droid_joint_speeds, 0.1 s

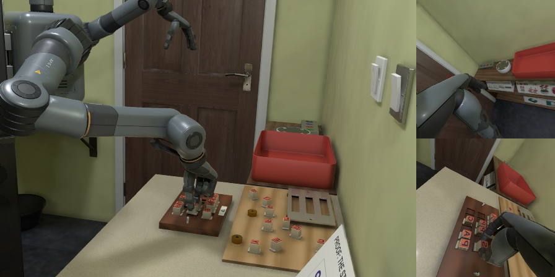R joints -49 53 23 128 70 -55 -22, 304 -449 50, -14 -3 -99, 91 39 -14, 3, tips 16 33 123, 25 59 125, 6 45 63, -14 43 56. L joints 66 60 -37 116 62 -98 60, 589 148 413, 0 0 -100, -100 0 0, 96, tips 17 13 122, 29 -106 123, 6 -107 125, -18 -107 121. Torso joints 670. Camera -250 -1318 506, 54 80 -26, 83 -55 5

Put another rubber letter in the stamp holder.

[0.02, 0.00, -0.05, -0.03, -0.03, 0.02, -0.01, 1.00, 0.000, 0.000, 0.000, 0.000, 0.000, 0.000, 0.000, 0.000, 0.000, 0.000, 0.000, 0.000, 0.01, -0.01, -0.02, -0.03, -0.01, 0.01, -0.01, 0.00, 0.000, 0.000, 0.000, 0.000, 0.000, 0.000, 0.000, 0.000, 0.000, 0.000, 0.000, 0.000, 0.000]
